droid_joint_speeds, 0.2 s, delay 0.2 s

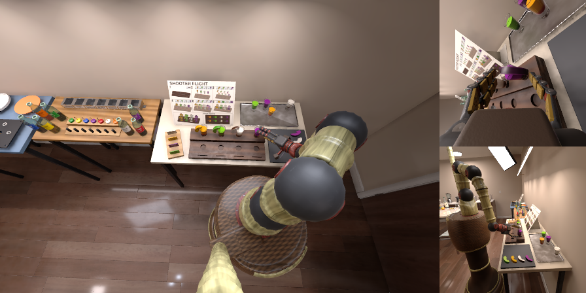R joints 66 2 94 68 91 59 -96, 419 -280 125, 84 23 -50, -33 -51 -79, 81. Torso joints 423. Camera 32 164 1034, 41 -16 -90, -37 -93 0

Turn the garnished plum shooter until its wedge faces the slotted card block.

[-0.11, -0.25, -0.28, 0.14, -0.78, -0.24, 0.00, 0.39, 0.000]
